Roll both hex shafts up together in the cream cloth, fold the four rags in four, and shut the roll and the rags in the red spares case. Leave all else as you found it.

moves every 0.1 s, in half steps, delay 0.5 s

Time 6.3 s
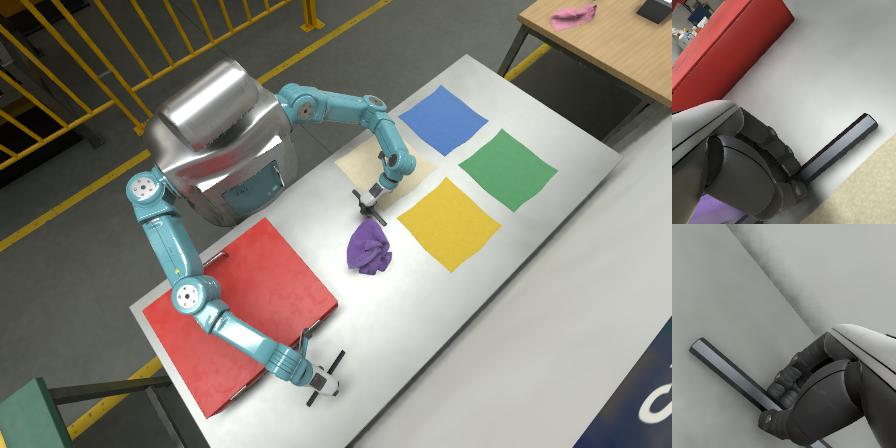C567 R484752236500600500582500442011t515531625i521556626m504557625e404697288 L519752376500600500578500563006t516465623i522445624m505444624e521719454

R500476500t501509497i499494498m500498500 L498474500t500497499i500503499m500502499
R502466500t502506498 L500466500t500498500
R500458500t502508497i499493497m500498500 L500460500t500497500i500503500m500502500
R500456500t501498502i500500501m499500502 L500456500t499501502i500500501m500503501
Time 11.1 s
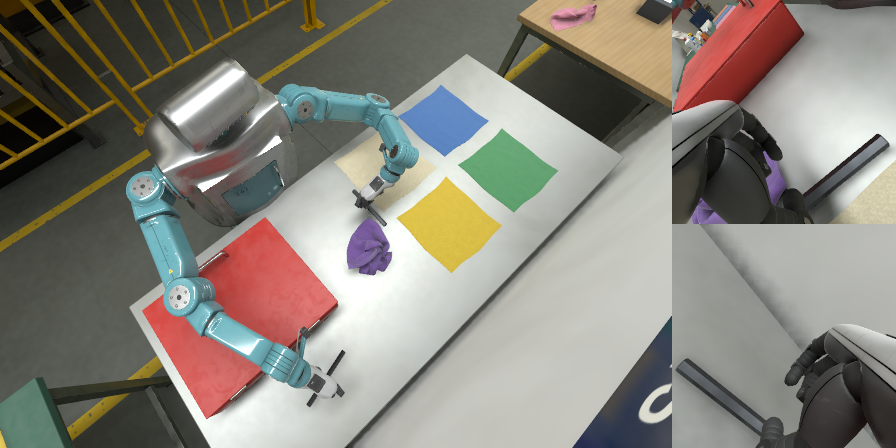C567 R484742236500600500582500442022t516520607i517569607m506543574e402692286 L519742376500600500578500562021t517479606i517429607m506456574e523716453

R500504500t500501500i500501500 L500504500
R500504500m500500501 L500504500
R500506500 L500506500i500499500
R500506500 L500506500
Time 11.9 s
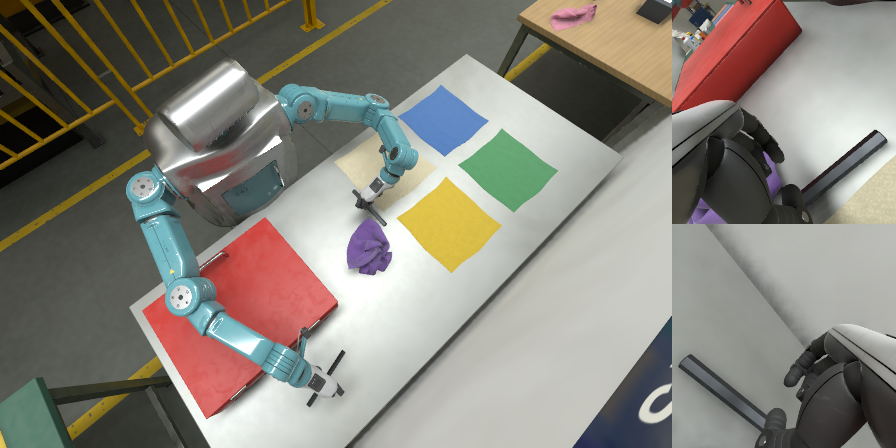C567 R484744236500600500582500442015t517526606i517568607m506543575e402693286 L519744376500600500578500562015t517474607i517432608m506457575e523717453

R500502500
hold
hold
hold
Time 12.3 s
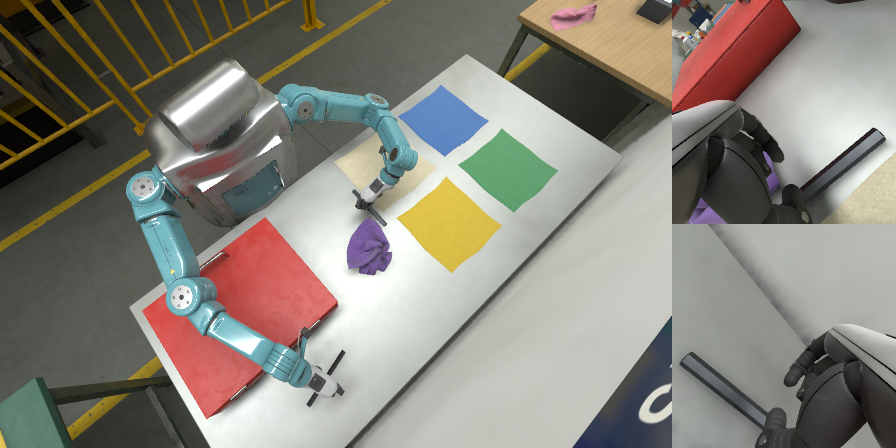C567 R484746236500600500582500442015t517526606i517568607m506544575e402693286 L519746376500600500578500562016t517474607i517431608m506457575e522717454

R498518502 L502518498
R493536503 L505536497
R494544501 L502542498
R498536500 L500536498
R500530500 L500530500
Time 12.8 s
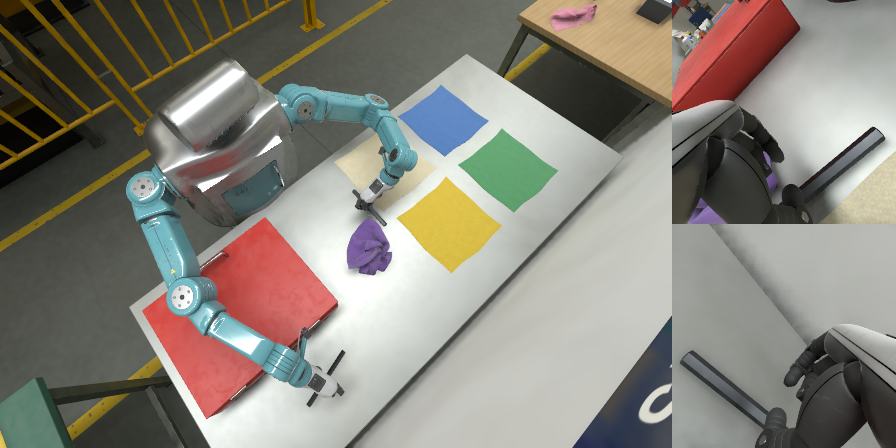C567 R484746236500600500582500442015t517526606i517568607m506544575e402694286 L519746376500600500578500562016t517474607i517431608m506457575e522717454

R500522500 L500522500
R500516500 L500516500
R498510498 L500510500
hold
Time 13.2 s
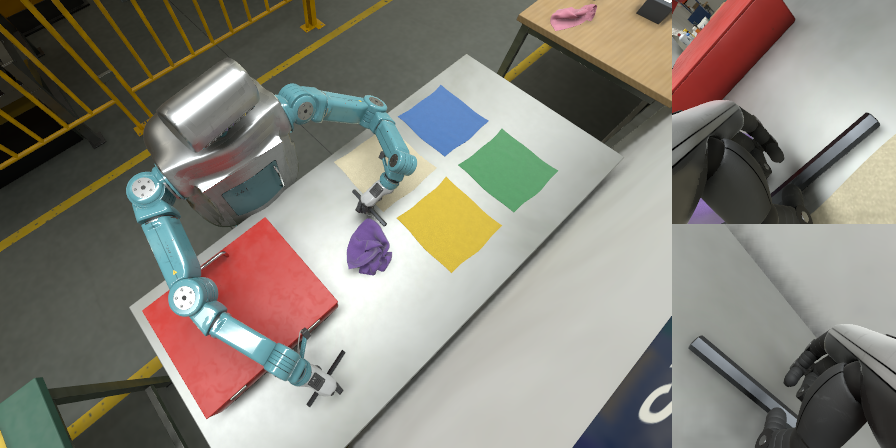C567 R483753236500600500582500442015t517526606i517568607m506544575e402696287 L519753376500600500578500562016t517474607i517431608m506457575e521719454

hold
hold
R500504500 L500504500
R500506500 L500506500
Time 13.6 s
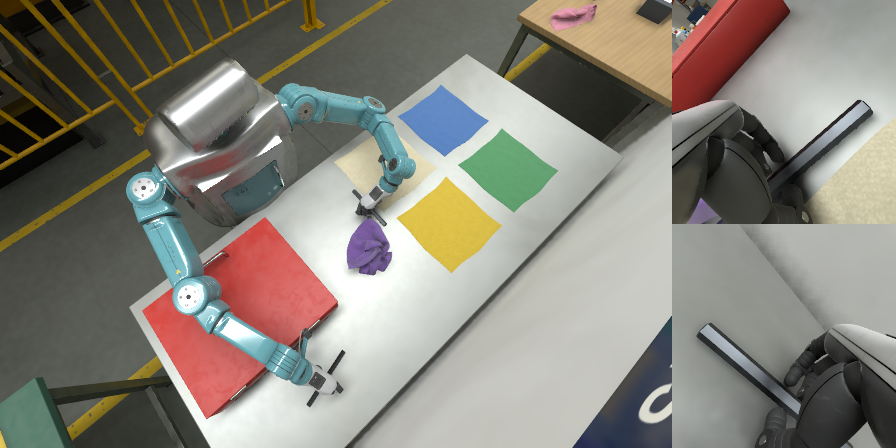C567 R483757237500600500582500442015t517526606i517568607m506544575e403699288 L519757376500600500578500562016t517474607i517431608m506457575e520721454

hold
Ri499501501
Rt500499500
Li499500501
Lt501500500
Rt501505500i500496501 Lt501495500i500504501
hold
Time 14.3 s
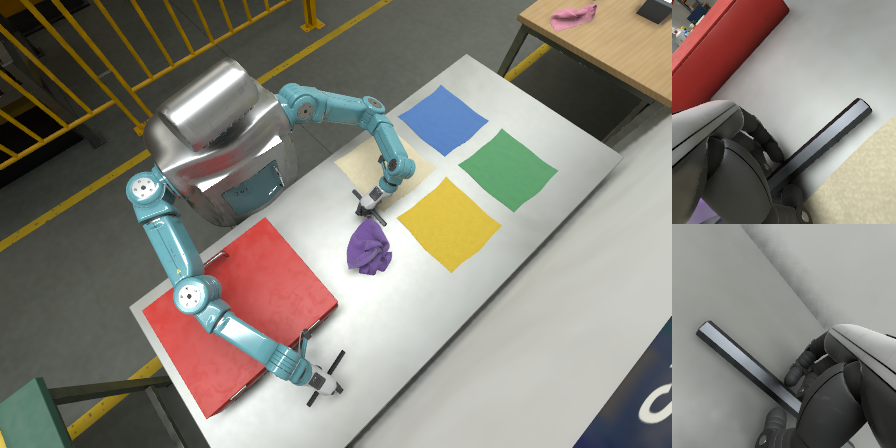C567 R483758236500600500582500442016t517525606i517568607m506544575e403699288 L519758376500600500578500563016t517475607i517432607m506457575e519721454

Ri501496500 Li500505501
Ri500496500 Li500505501
Rt500501500i500496500 Li501505500
R500504502t500502501i500496501 Lt500504500i501505500
Rt500503500i500496501 Li501505501
Rt500504500i500501500 Li500504501
Rt500499500i500499500 Lt500498500i499500500m500500499
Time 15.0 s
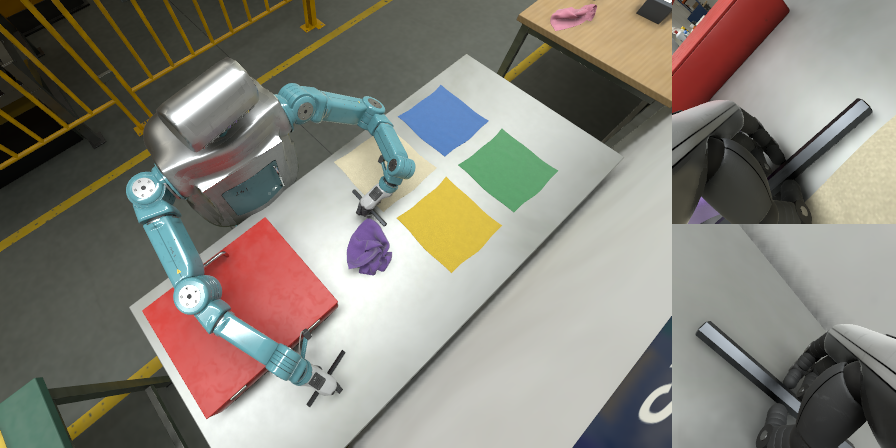C567 R483758236500600500582500442009t518530606i518564607m506544575e403699288 L519758376500600500578500562010t518471607i518436607m506457575e519721454

Rt500501499i500497499m500500498 Lt500495499i500501499m500500498
Rt501503498i501495498m500500497 Lt500493498i500503498m500500497
Rt501505498i501494498m500500497 Li501503498m500500497
Ri501495498m500500497 Lt500495498i501505498m500500497
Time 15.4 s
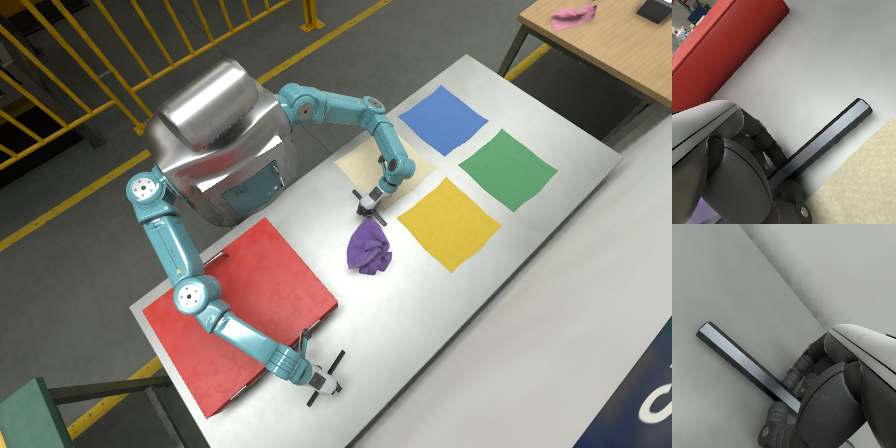C567 R484757236500600500581500442006t518532607i518561608m506544575e403699288 L519758375500600500578500563009t518472606i519441607m506457575e519721454

Ri501495498m500500497 Lm500500497
Rt500505498m500500497 Lm500500497
Rm500500497 Lm500500497
Rm500500497
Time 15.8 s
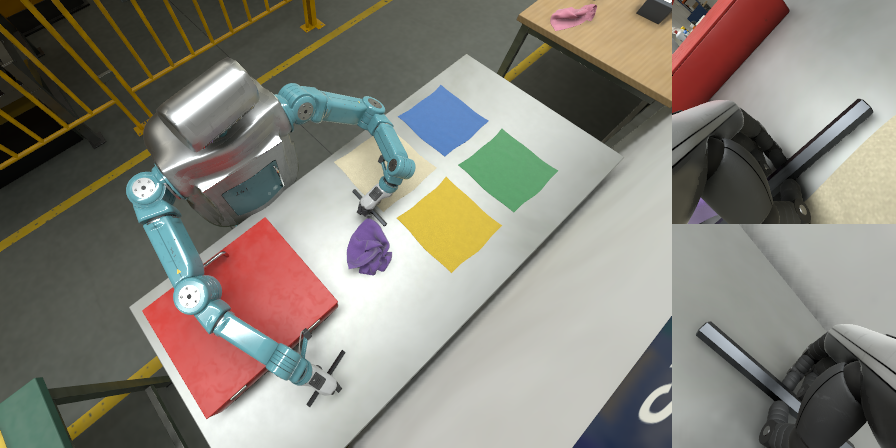C567 R484758236500600500581500442005t518532606i518560607m506544573e403699288 L519758376500600500578500562006t518470606i518442607m506456573e519721454

Lm500500497
Rm500500497
Lm500500497
hold
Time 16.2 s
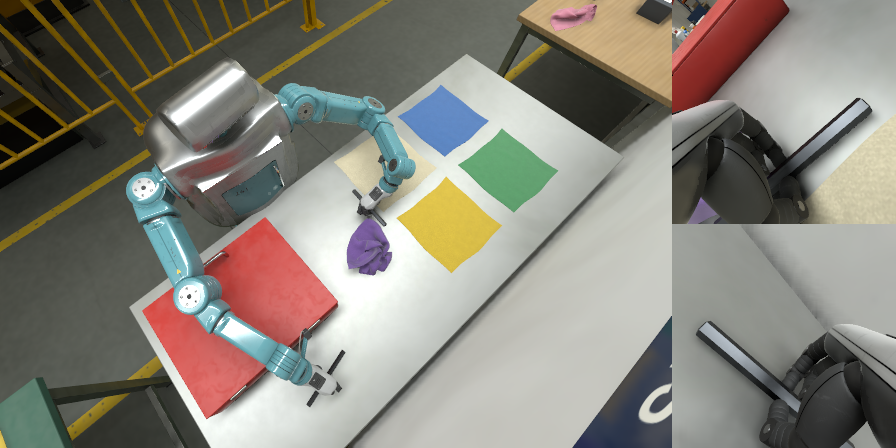C567 R483758236500600500581500442004t518533606i518560607m506544569e403699288 L519758376500600500578500563004t518467606i519442607m506456568e519721454

Rm500501498
Lm500499499
hold
R500500500 L500500500
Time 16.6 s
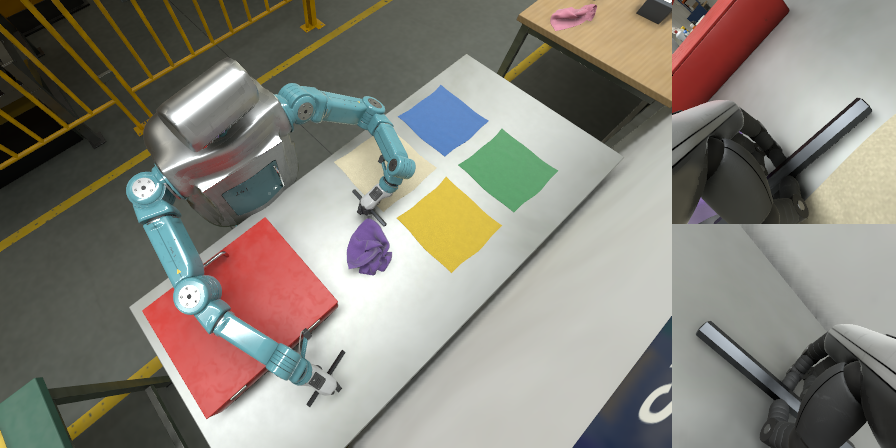C567 R483758236500600500581500442004t518533606i518560607m506544565e403699288 L519758376500600500578500562004t518467606i519441607m506456565e519721454

R500496500 L500496500
R500492500 L500492500
R500488500 L500488500
R500484500 L500484500
R500482500t501505498i501495498 L500482500t500496498i501508497
R500480500 L500482500
R500478500 L500480500
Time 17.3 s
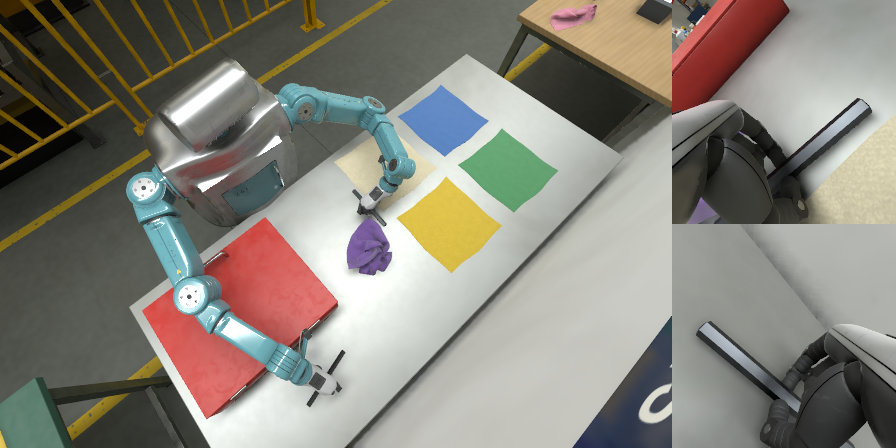C567 R483758236500600500581500442004t518533606i518560607m506545563e403699288 L519757376500600500578500562004t518467606i518441608m506455563e520721454

R500480500 L500478500
R500482500 L500482500
R500488502 L500490500
hold
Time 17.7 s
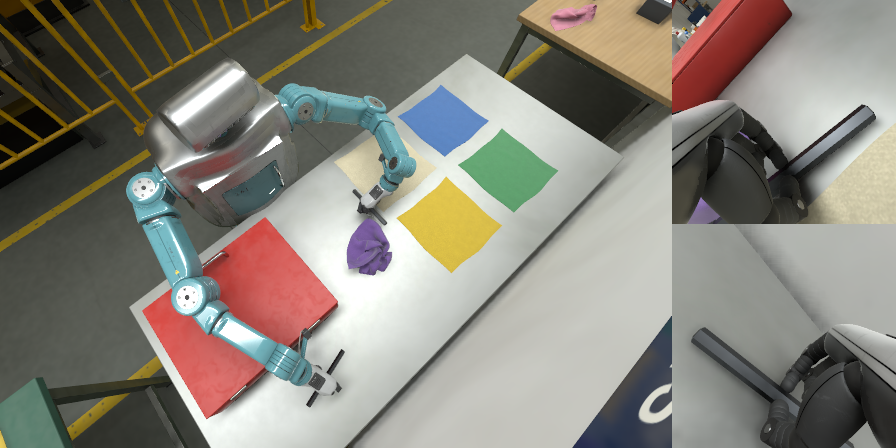C567 R483755236500600500581500442003t518533606i519559607m506545563e402698287 L519755376500600500578500562003t518467606i518442608m506455563e520720454

hold
hold
R505498505 L502498509500494500500
R510496510 L505496515500488500500
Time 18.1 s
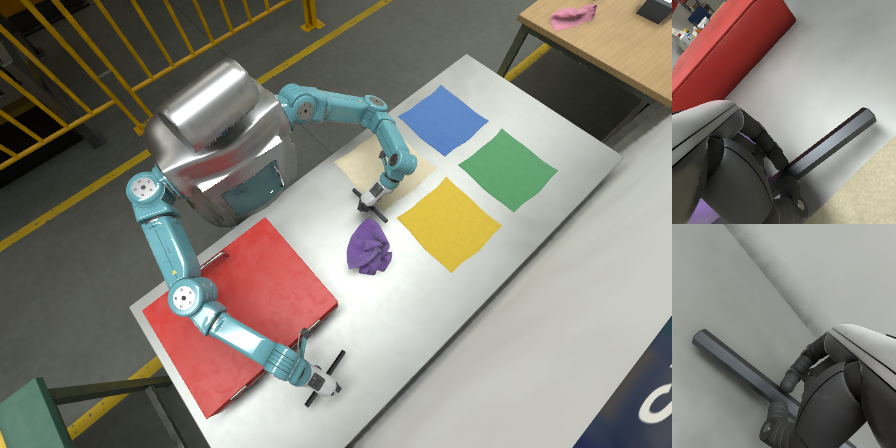C567 R483751236500600500582500442003t518533606i519558607m506545563e402696286 L519751376500600500578500562003t518467607i518443608m506455563e521719454

R515494515 L508496522500482500500
R519494518 L509498526500480500500
R522494521 L509498528500478500500
R522492521 L509498528500478500500
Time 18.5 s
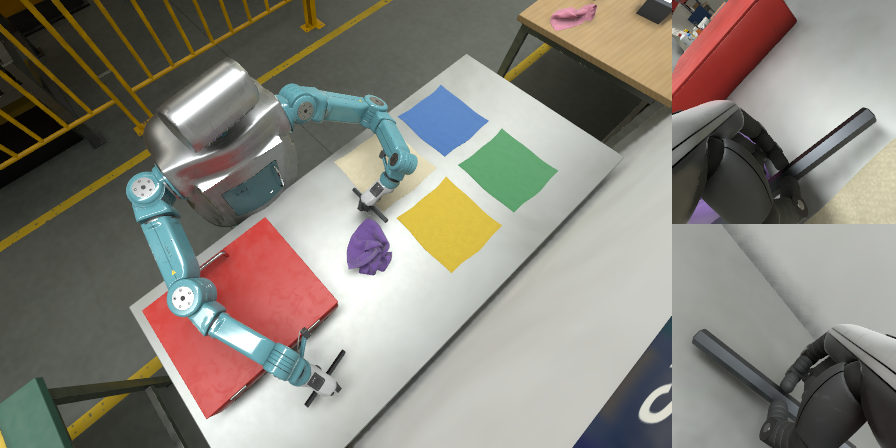C567 R483751237500600500581500442003t518533606i519558607m506545563e401696286 L519751376500600500578500563003t518467607i518443608m506455563e521719454

R520494520 L511498529500478500500
R520494522 L511498529500478500500
R520496522 L511498529500476500500
R518496522 L509498528500476500500
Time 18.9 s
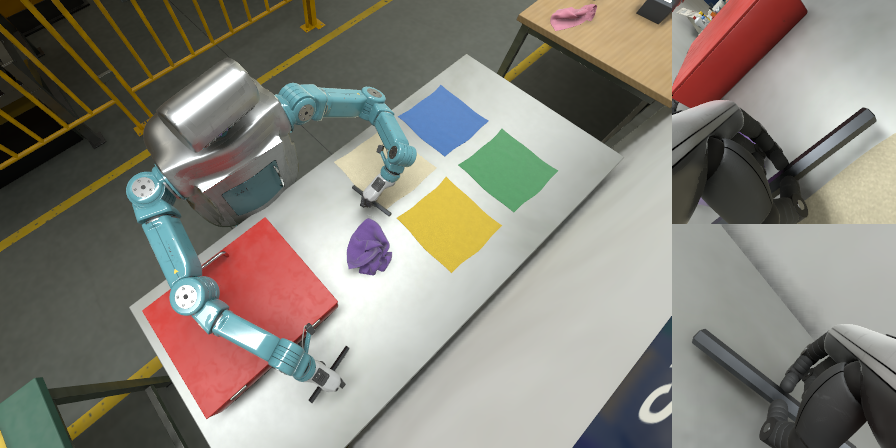C567 R487750240500600500582500442003t518533606i519558607m506545563e403695287 L521750380500600500569500572003t518467607i518443608m506455563e520716460

R518496522 L509498528500478500500
R518496522500498500500 L511496529500478500500
R518496522 L511496529502478500500
R518498522 L509498528502478500500
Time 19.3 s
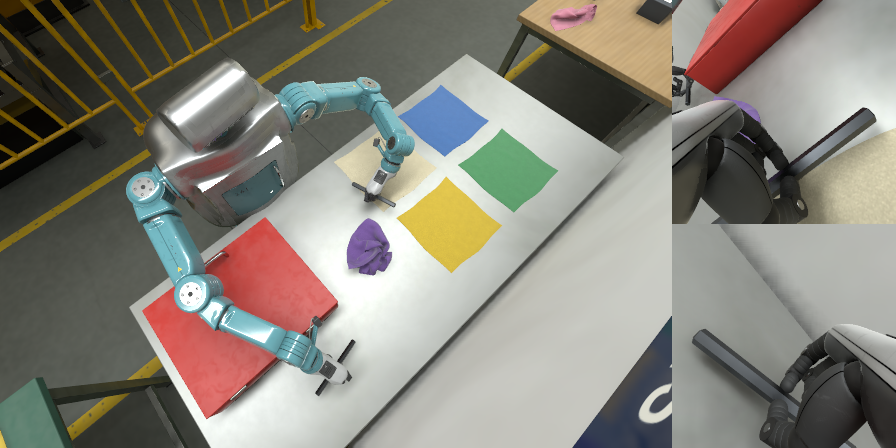C567 R491749244500600500582500442003t518533606i519558607m506545563e406695288 L523750386500600500556500583003t518467607i518443608m506455563e516713469

R518498524 L509498528500478500500
R516498523500498500500 L511498529500476500500
R516498523 L509498528500476500500
R516498523 L509498528500478500500
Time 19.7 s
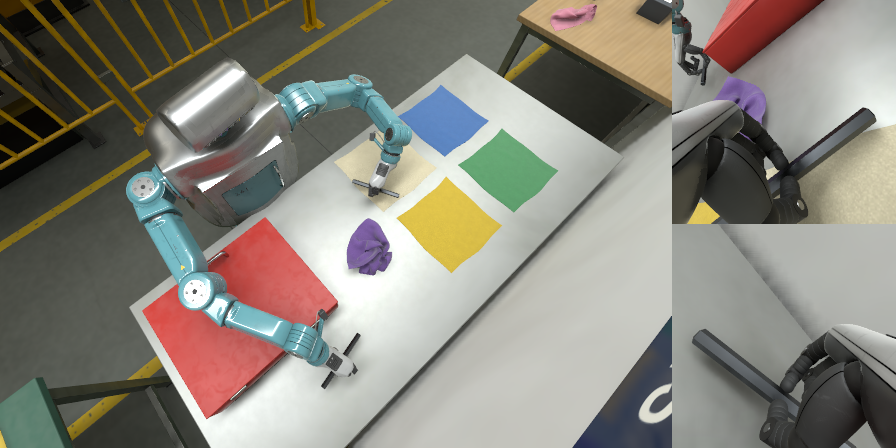C567 R495748249500600500582500443003t518533606i519558607m506545563e408694290 L526750392500600499541501591003t518467607i518443608m506455563e509715475

R517498526500498500500 L507498528500478500500
R517498526 L505498527502478500500
R516498523 L500498529502478500500
R516498523 L500500529500478498500
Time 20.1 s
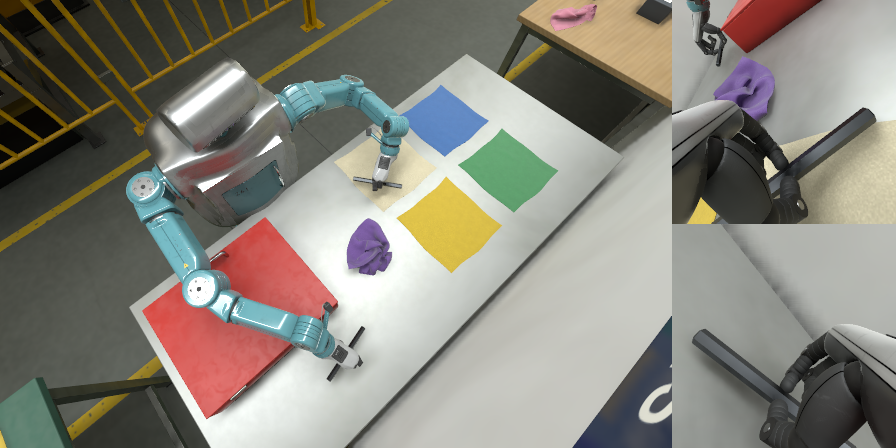C567 R499748254500600500582500443003t518533606i519558607m506545563e410694291 L528749398500600500525500597003t518467607i518443609m506455563e502718479

R516498523500498500500 L500500529500478498500
R516498523 L501500527500476500500
R516498523 L499500526500476500500
R517498526500498498500 L499500526500478500500
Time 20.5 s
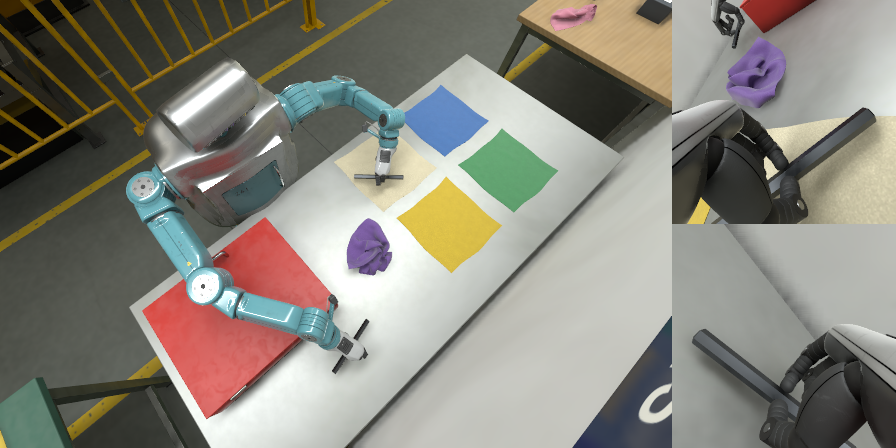C567 R502748259500600500583500444003t518533606i519558607m506545563e413694293 L529749404499600500509500600003t518467607i518443609m506455563e494721482

R515498525 L499498528502478500500
R516498523500498500500 L500498529502478500500t500497498i502507495
R516498523 L500500529500478500500
R516498523 L501500527500478500500
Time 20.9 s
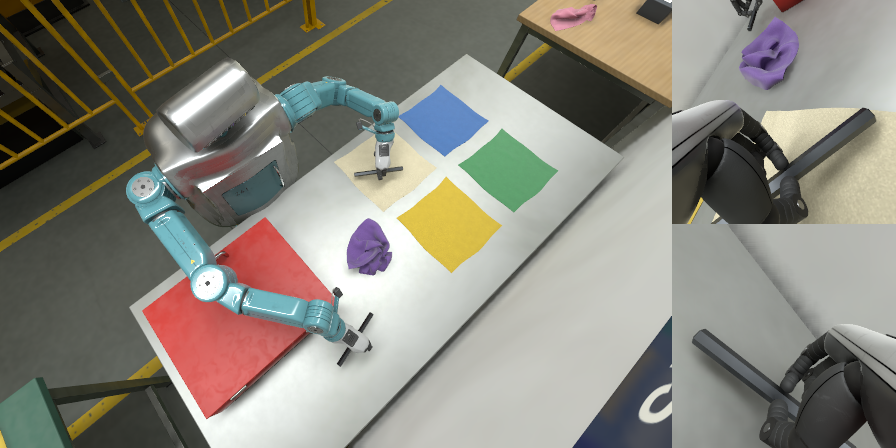C567 R506748264500600500583500445003t518533606i519558607m506545563e415694295 L529750410500600500492500600003t518467607i518443609m506455563e486723484

R516498523 L499500526500478500500
R518498524500498500500 L499500526500476500500
R517498526 L499500528500476500500
R517498526500498500500 L500500529500478500500
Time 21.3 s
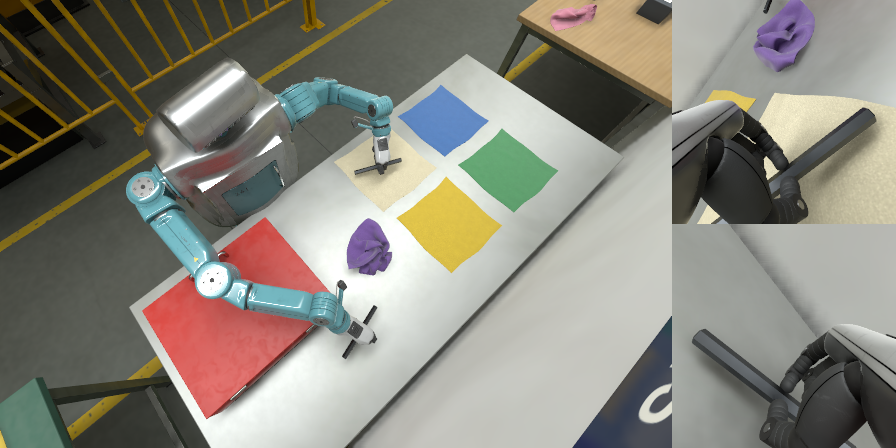C567 R509748269500600500584500446003t518533606i519558607m506545563e417694297 L529750416500600500476500597003t518467607i519443608m506455563e478725486

R516498523 L501500527500478500500
R516498523500498500500 L499502526500478500500
R516498523 L497506528500478500500
R516498523 L495508527500478500500
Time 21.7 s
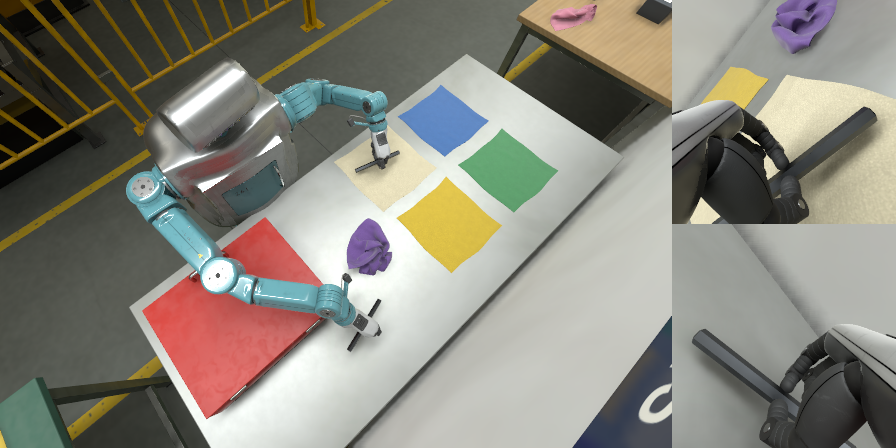C567 R513748274500600500585500447003t518533606i519558607m506545563e420694299 L529750422500600500460500591003t518467607i519443608m506455563e471726487

R513498519 L496508522500482500500
R508498512 L495508513500488500500
R503498505t500506497i500495498
hold
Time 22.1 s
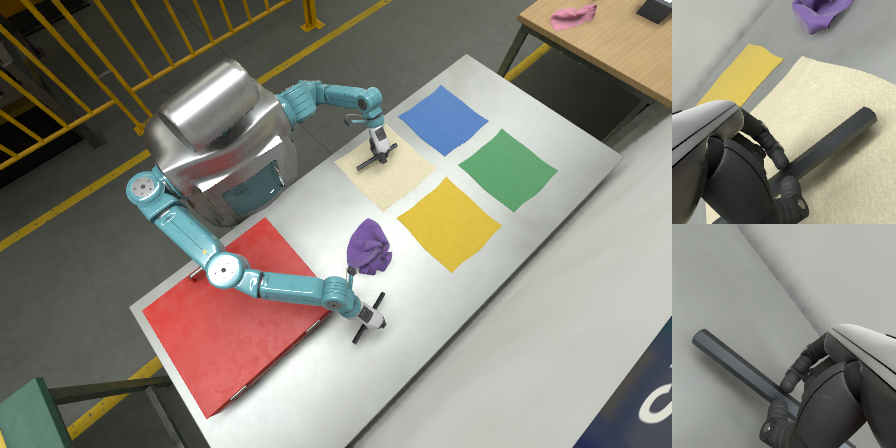C567 R516748279500600500585500448003t518533606i519558607m506545563e423694302 L529751427500600500445500584003t518467607i519443608m506455563e464727487

hold
R500498500500498500500 L500506500
L500512500
L500514500
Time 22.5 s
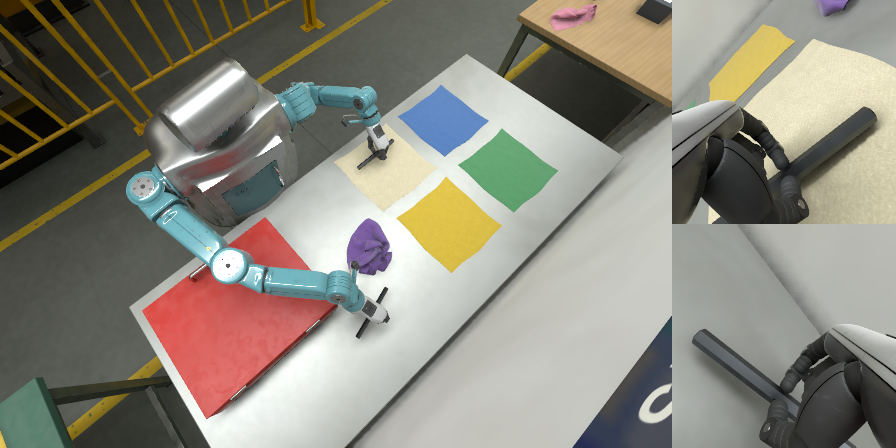C567 R519748282500600500585500448003t518533606i519558607m506545563e426693305 L528753431500600500436500577003t518467607i519443608m506455563e457728486

L500510502
L500506502
L500504500
hold
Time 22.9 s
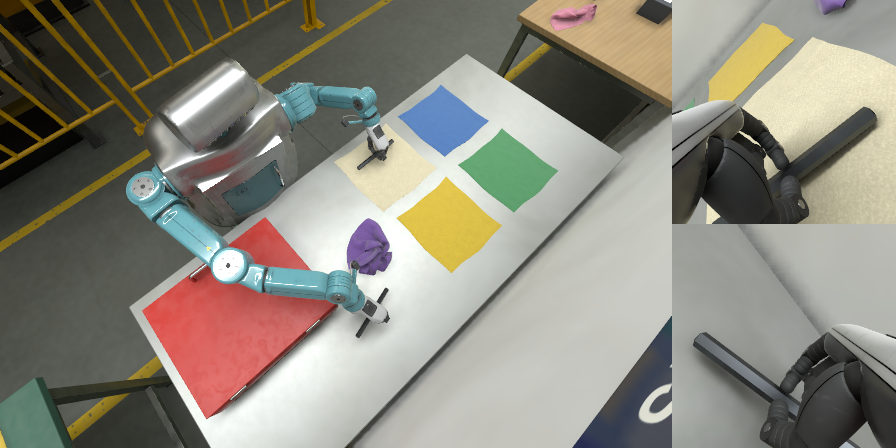C567 R519748282500600500586500448003t518533606i518558608m506545563e426693305 L528754431500600500436500577003t518467607i519443608m506455563e456728485

hold
hold
L498500500t499498499i500503498
Lt501500500i500501500
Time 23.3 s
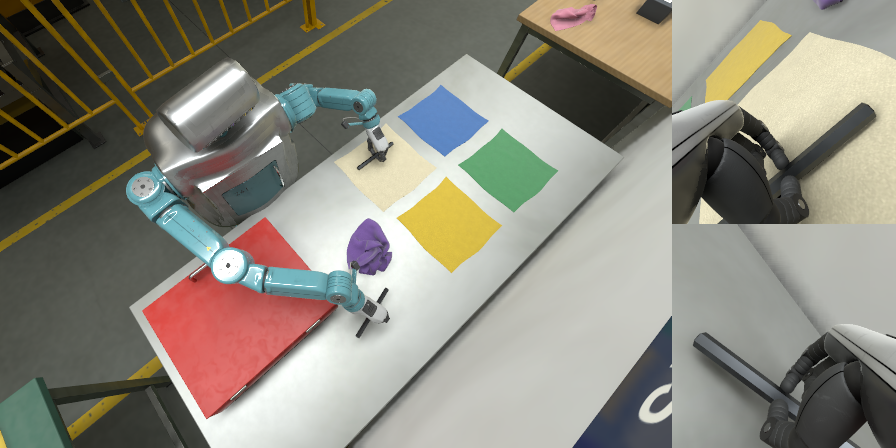C567 R519748283500600500586500448003t518534606i518558608m506545563e426693305 L528756432500600500436500577003t518467607i519443608m506455563e455729485

Lt500501500i500499500
Lt500502500i500498499
Lt500503501i500498499
Lt500504501i500497500
Lt499507500i499491500m500501504
Lt499505499m500500506
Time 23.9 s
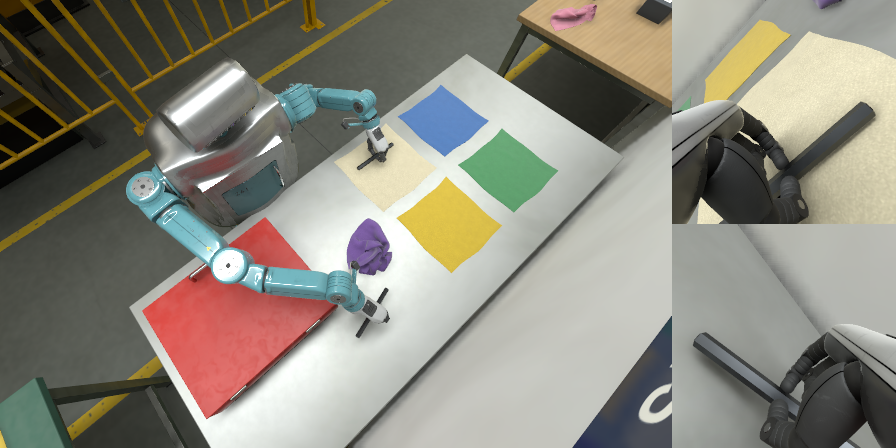C567 R519748283500600500586500448003t518534606i518558608m506545563e426693305 L528756431500600500436500577004t518467607i519442608m506455563e455729485

Lt499502499i498494500m500500506
Lm500500506
Lm500501505
hold
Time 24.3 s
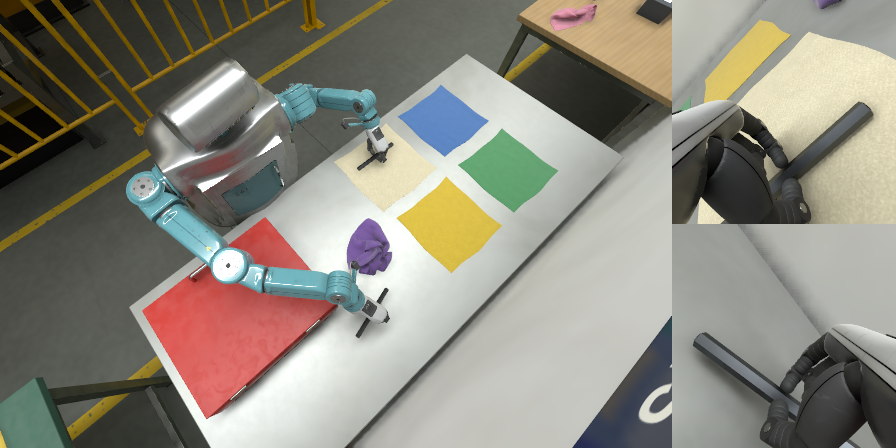C567 R519748282500600500586500448003t518534606i518558608m506545563e426693305 L528756431500600500436500577008t518471608i519440608m506455563e455729485

Lm500500502
hold
hold
hold
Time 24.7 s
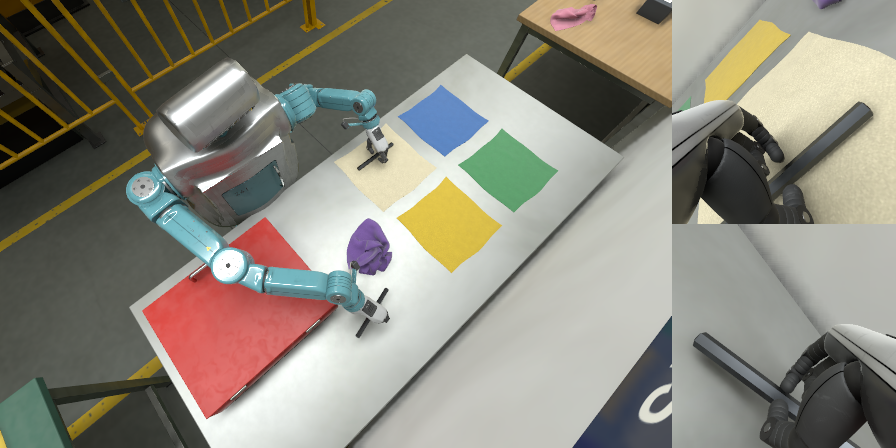C567 R519748283500600500586500448003t518534606i518558608m506545563e426693305 L528756431500600500436500577016t517475607i517432608m506456570e455729485

L500480500
L501460496
L503448486
L503446472500502500500
L507456453500504500500
L507474456
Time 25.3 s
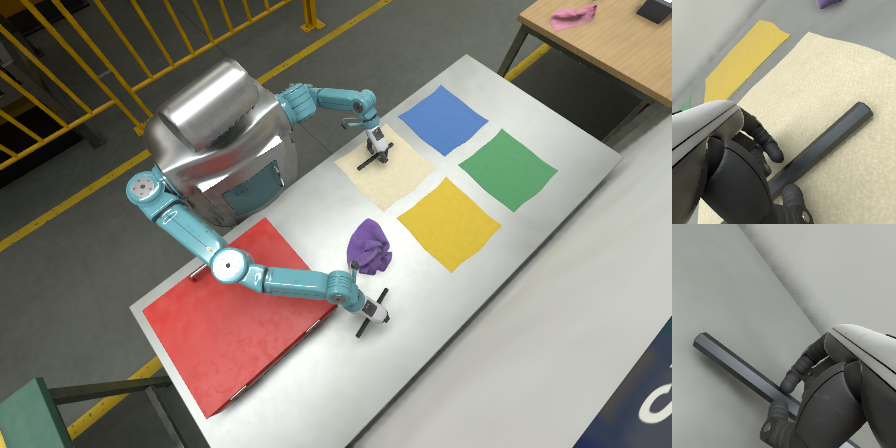C567 R519748282500600500586500448003t518534606i518558608m506545563e426693305 L528756431500600500436500577016t517475607i517432608m506456574e455729485

L504492478
L501498496
hold
hold
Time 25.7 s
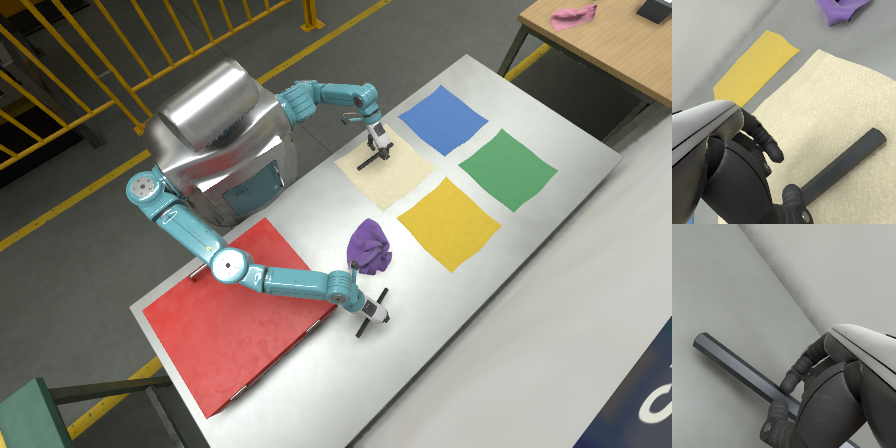C567 R519748283500600500586500448003t518534606i518558608m506545563e426693305 L528746428500600500437500577016t517475607i517432608m506456574e462727487

hold
L500500500 B499503500
B497511500
B495524500
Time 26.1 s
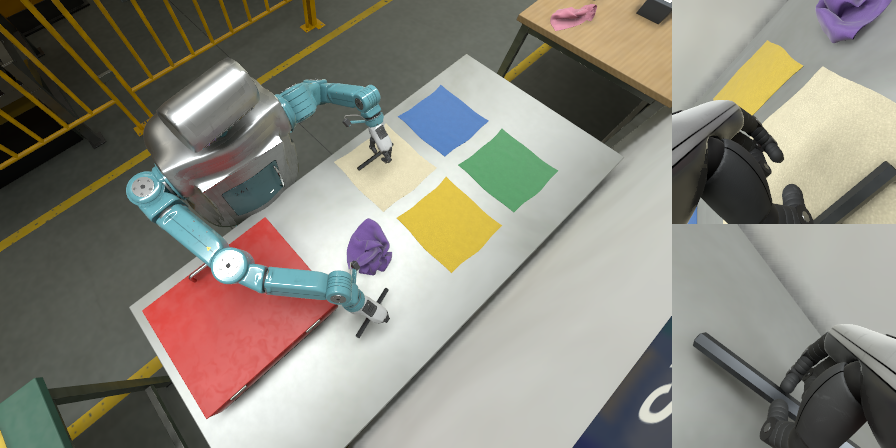C567 R519748283500600500586500448003t518534606i518558608m506545563e426693305 L529743423500600500438500578016t517475607i517432608m506456574e469726487

B492536500
B490546500
Ri501494497 B488554500
B486559500
B486561500
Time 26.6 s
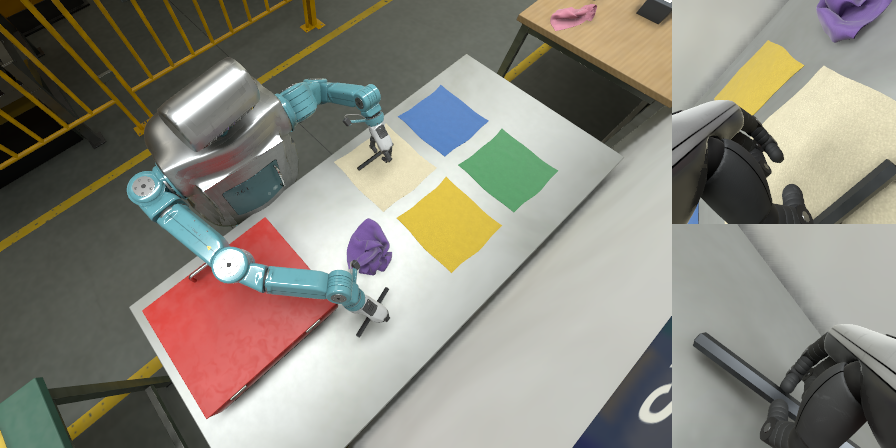C567 R519748284500600500586500448003t518534606i518558608m506545563e427693307 L530743424500600500438500578016t517475607i517432608m506456574e470726488

B486561500
B487559500
B488554500
B489546500
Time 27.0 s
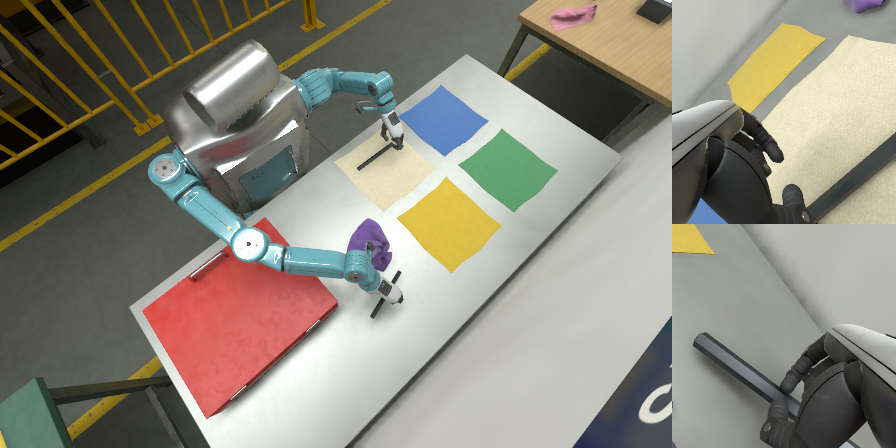C567 R532748299500600500586500448003t518533606i518558608m506545563e439693322 L542743439500600500438500578016t517475607i517432608m506456574e482726503

B491535499
B494524499
B498512500
B497505500
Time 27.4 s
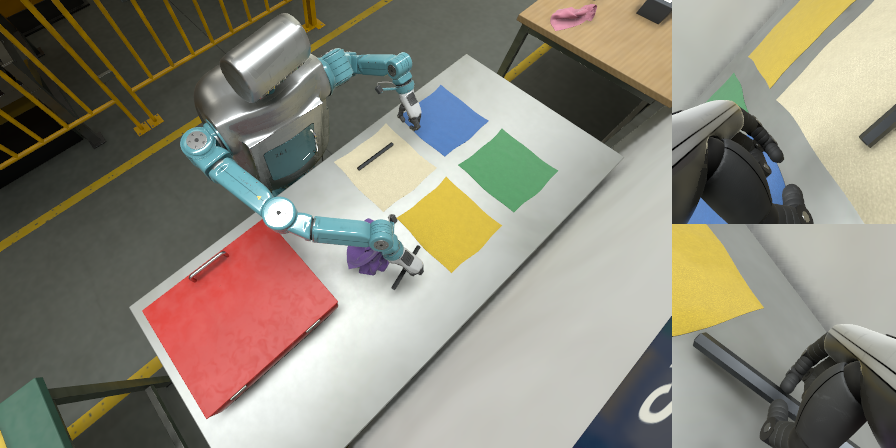C567 R549748321500600500586500448003t518533607i518558608m506545563e456693344 L560743461500600500438500578016t517475607i517432608m506456574e499726525

B491507500
B482516500
B473525501
B466532500
